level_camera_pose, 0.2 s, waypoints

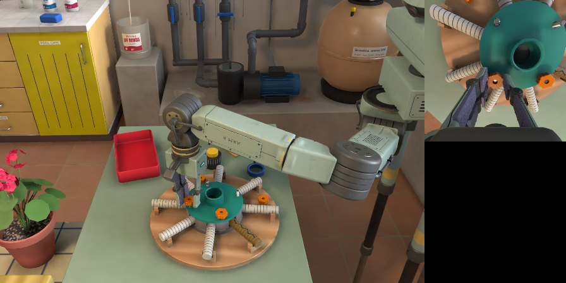R -74 683 756, 0 100 0, 89 0 -46, 26. Base. Camera 775, -1 56 83, 100 2 0
R481671439500600500589500454026 B500500500

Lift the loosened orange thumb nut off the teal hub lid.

R481671439500600500599500484021
